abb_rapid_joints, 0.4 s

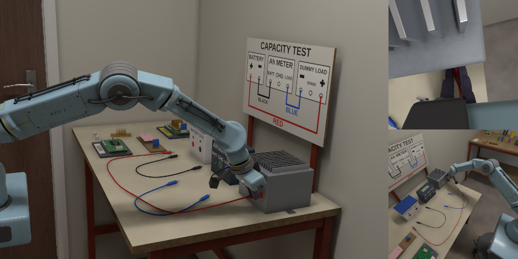R joints 24 63 19 63 -26 37 -16, 783 -178 59, 43 0 -90, 0 -100 0, 10. Torso joints 515. Base. Camera 183 -1134 551, 38 89 -27, 92 -39 3
MoveAbsJ [24.2,63.0,18.7,62.8,-25.7,36.7,-16.0], vmax, fine, tool0;
g_MoveTo 10.4;
Set_torso [514.7];
Set_base [0.0,0.0,0.0];

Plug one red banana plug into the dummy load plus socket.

MoveAbsJ [23.5,64.6,18.7,59.2,-26.0,38.6,-17.1], vmax, fine, tool0;
g_MoveTo 0.0;
Set_base [-0.1,0.0,0.0];
